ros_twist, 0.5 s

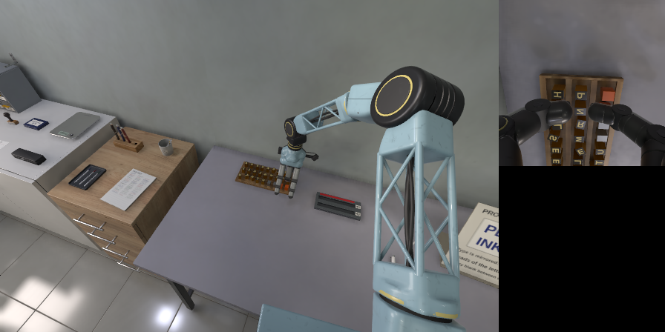R 773 231 815, 0 0 -100, -100 7 0, 17, tips 0 -23 158, 30 121 160, 0 17 160, -30 121 160. Camera 18 224 1645, 67 17 -72, 25 -97 0

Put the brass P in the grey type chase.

twist: {linear: {x: 0.001, y: 0.000, z: -0.031}, angular: {x: 0.00, y: -0.02, z: 0.03}}
gripper: {position: 0.016}
thumb: {thumb_x: 0.000, thumb_y: 0.002, thumb_z: -0.001}
index: {index_x: 0.000, index_y: 0.001, index_z: -0.002}
middle: {middle_x: 0.000, middle_y: 0.004, middle_z: 0.000}
ring: {ring_x: 0.000, ring_y: 0.001, ring_z: -0.002}
